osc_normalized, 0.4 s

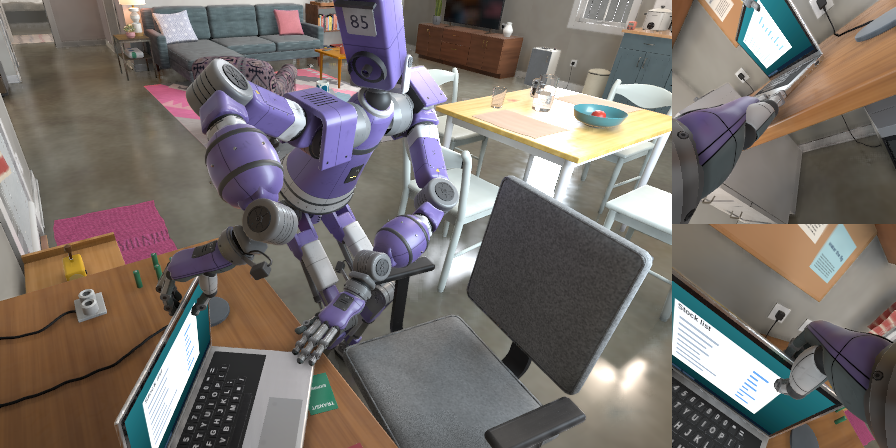R 292 -656 954, -16 -22 -96, -60 -76 27, 18, tips 13 32 124, 21 65 126, 4 65 125, -13 65 122. L 356 -392 716, 8 -35 -93, -18 91 -36, 30, tips 55 -104 75, 27 -143 97, 5 -154 102, -17 -144 98. Camera 865 -850 1472, -62 59 -52, 68 74 3

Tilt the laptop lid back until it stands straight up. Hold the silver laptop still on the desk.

[-0.034, -0.033, 0.002, -0.034, 0.031, -0.002, 0.93, 0.010, -0.013, 0.010, 0.000, 0.000, 0.000, 0.000, 0.000, 0.000, 0.000, 0.000, 0.000, 0.000, 0.000, 0.000, 0.000, 0.000, 0.000, 0.68, 0.000, 0.000, 0.000, -0.008, -0.002, -0.006, -0.008, 0.007, 0.000, -0.011, -0.011, -0.006]
